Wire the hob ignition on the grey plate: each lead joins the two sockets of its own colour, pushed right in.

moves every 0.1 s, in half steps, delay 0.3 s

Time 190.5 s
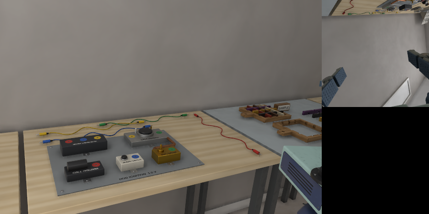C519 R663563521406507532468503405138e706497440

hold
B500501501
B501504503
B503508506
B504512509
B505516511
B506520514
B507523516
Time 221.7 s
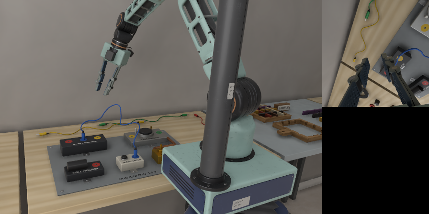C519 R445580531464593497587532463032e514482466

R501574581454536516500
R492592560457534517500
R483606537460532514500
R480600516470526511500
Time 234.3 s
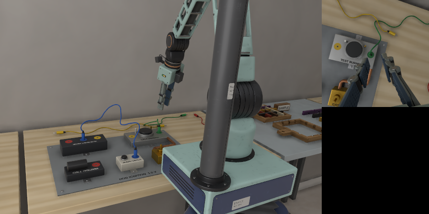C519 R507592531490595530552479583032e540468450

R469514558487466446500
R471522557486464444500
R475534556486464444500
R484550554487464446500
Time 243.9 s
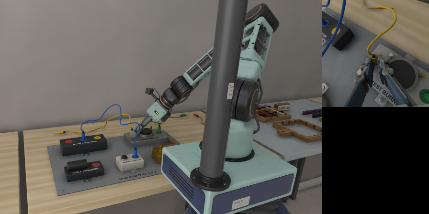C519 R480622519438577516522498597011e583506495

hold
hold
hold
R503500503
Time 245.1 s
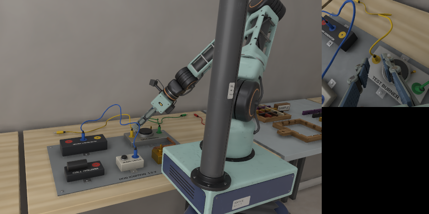C519 R484611518438577516522498598032e581492484

R532412556504486466500
R537428578504486461500
R544454596505486455500
R544472606507484451500
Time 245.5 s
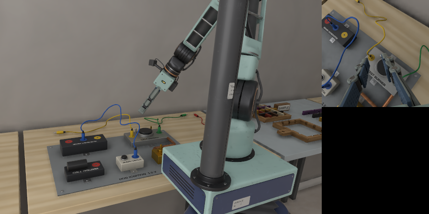C519 R489592522450586514515493599032e559471461

R543488611507482451500
R543500611508482450500
R542508613509482447500
R539510612509482447500
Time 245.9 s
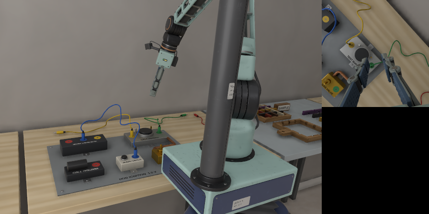C519 R498580541479597513501486599032e549472463

R540518611509482447500
R544524609507482448500
R544536606508482450500
R543548601508482453500
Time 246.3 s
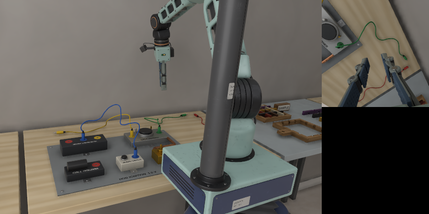C519 R507579565514597517482485597032e537483480

R543562591508482455500
R541576580506484459500
R541592567507486464500
R538604554505486468500
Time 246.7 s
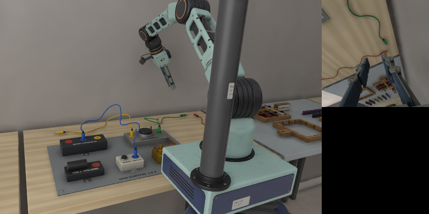C519 R517585588545586525466491593032e524503495

R532596536504488476500
R524584524503492485500
R516560513502494490500
R509534505
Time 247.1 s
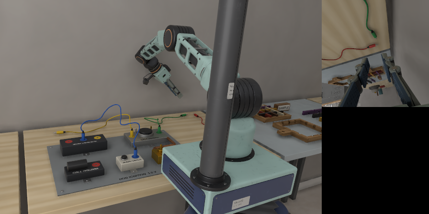C519 R526602603563570533456498590032e516527504

R503516500500498500500
hold
R500504500
hold
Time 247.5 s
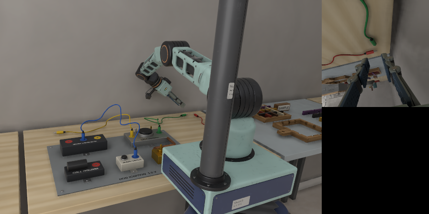C519 R530615606568564536452500588032e515537506

hold
R504508502500498500500
R509518505500494500500
R516532510500488500500
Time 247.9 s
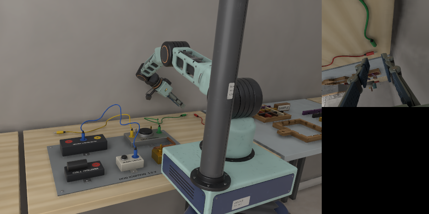C519 R530616606567564537452500588032e515538506

R520546512500484500500
R518550509500488500500
R509546505
R503532503
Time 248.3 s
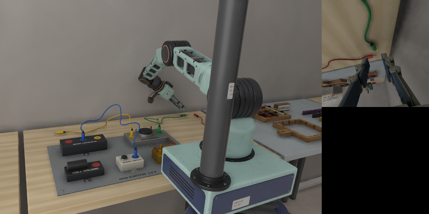C519 R532621608565564541447500585032e516537506

R500518503
R500508500
hold
R500508500
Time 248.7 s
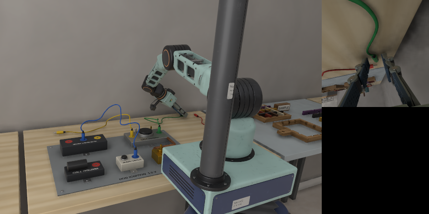C519 R534629609564564543444500583032e516541507

hold
R500508500498498501490
R500508500498498501490
R500508500500500500468
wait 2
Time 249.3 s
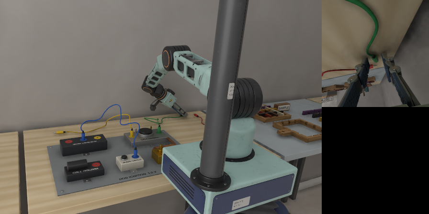C519 R534629609564564543443500582032e516541508

hold
hold
R499500498
R499494498
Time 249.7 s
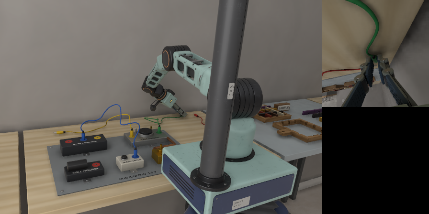C519 R535629609564564544443500582012e516542508

R497470493498500504500
R496440485496502508500
R496416470494504515500
R494406451492506522500e541378475
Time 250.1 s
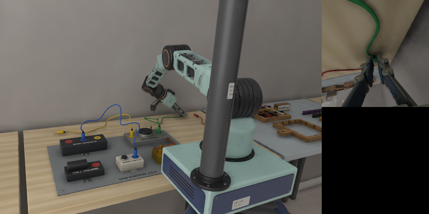C519 R534629609563564543443500582011e516541507

R490410433488508527500
R487418420487510531500
R484432410484510534500
R484440400482512538500
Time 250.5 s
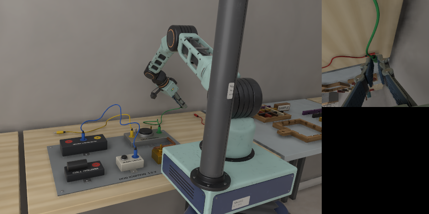C519 R533613603557572540445497583011e521520503

R486454393481512541500
R485464389481512543500
R485472386481512546500
R489480384481512546500
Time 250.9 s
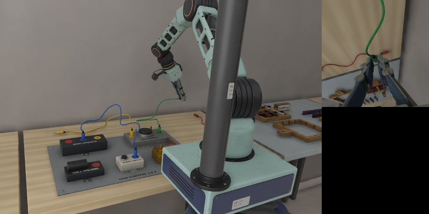C519 R530597583539587529452492587011e534496492

R490486382481512546500
R490490382479512548500
R493496383479512545500
R494500384479512545500
